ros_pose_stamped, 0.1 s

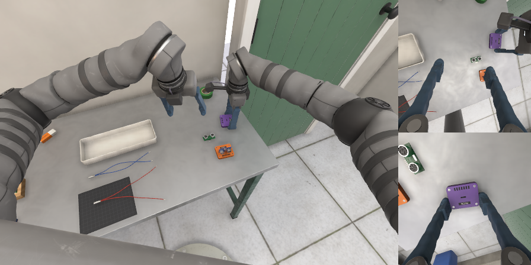R 620 -34 16, 0 0 -100, 97 24 0, 58. L 496 113 178, 32 -9 -94, 8 -99 12, 86. Camera 93 11 618, 59 9 -80, 15 -99 0
right_pose: {position: {x: 0.6200, y: -0.0338, z: 0.0161}, orientation: {x: -0.618, y: -0.786, z: 0.000, w: 0.001}}
right_gripper: {position: 0.0583}
left_pose: {position: {x: 0.4955, y: 0.1130, z: 0.1775}, orientation: {x: 0.985, y: 0.050, z: 0.158, w: 0.054}}
left_gripper: {position: 0.0860}

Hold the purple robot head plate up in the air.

right_pose: {position: {x: 0.6199, y: -0.0338, z: 0.0291}, orientation: {x: -0.618, y: -0.786, z: 0.000, w: 0.000}}
right_gripper: {position: 0.0459}
left_pose: {position: {x: 0.4995, y: 0.1065, z: 0.1685}, orientation: {x: 0.984, y: 0.064, z: 0.159, w: 0.056}}
left_gripper: {position: 0.0760}
